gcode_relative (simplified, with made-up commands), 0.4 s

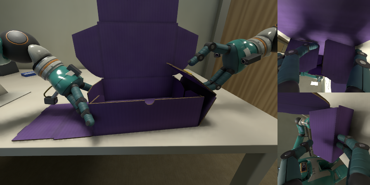R 507 -158 111, -9 91 -39, 11 -38 -92, 64, tips 0 -37 144, 12 44 147, -12 43 147. L 481 102 21, 0 -73 -69, 99 9 -10, 126, tips 0 88 138, 12 -23 143, -12 -107 124. Base. Head 0 24. Camera 191 0 196, 91 0 -41, 0 -100 0

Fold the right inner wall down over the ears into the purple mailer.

T1 G91 G1 X0.6 Y2.7 Z-8.1 A0.6 B0.1 C0.0 S47.9
T1 M100 (thumb) 0.0 8.6 -12.0
T1 M100 (index) 0.0 -15.9 -11.9
T1 M100 (middle) 0.0 1.8 -0.5
T2 G91 G1 X0.0 Y0.0 Z0.0 A0.0 B0.0 C0.0 S121.5
